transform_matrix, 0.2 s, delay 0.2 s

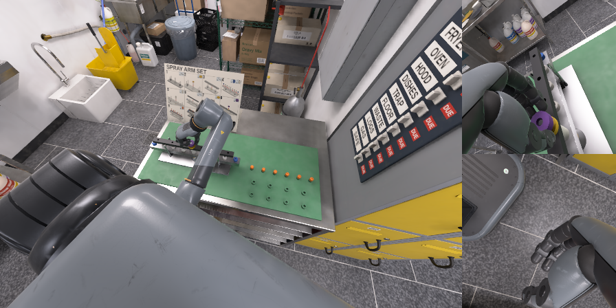R 14 -338 701, -78 0 -62, 62 1 -78, 32, tips 17 23 124, 26 71 125, 6 71 124, -15 71 121. L 398 408 1034, 2 -1 -100, 47 -88 2, 25, tips 17 -26 124, 25 -68 124, 6 -67 125, -13 -40 67. Base. Head 31 57. Camera 110 35 1618, 47 27 -84, 51 -86 0
right matrix: -0.005 0.625 -0.781 0.014 1.000 0.008 -0.001 -0.338 0.006 -0.781 -0.625 0.701; gripper: 0.032; thumb: 0.017 0.023 0.124; index: 0.026 0.071 0.125; middle: 0.006 0.071 0.124; ring: -0.015 0.071 0.121
left matrix: 0.880 0.475 0.018 0.398 0.475 -0.880 -0.012 0.408 0.010 0.019 -1.000 1.034; gripper: 0.025; thumb: 0.017 -0.026 0.124; index: 0.025 -0.068 0.124; middle: 0.006 -0.067 0.125; ring: -0.013 -0.040 0.067
base: 0.000 0.000 0.000
head: 0.533 1.001

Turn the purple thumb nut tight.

right matrix: -0.005 0.624 -0.781 0.014 1.000 0.008 -0.001 -0.337 0.005 -0.781 -0.624 0.701; gripper: 0.031; index: 0.026 0.071 0.124; middle: 0.006 0.070 0.125
left matrix: 1.000 0.022 0.014 0.400 0.022 -1.000 -0.006 0.408 0.014 0.007 -1.000 1.034; gripper: 0.021; thumb: 0.017 -0.029 0.123; index: 0.025 -0.067 0.125; middle: 0.006 -0.064 0.124
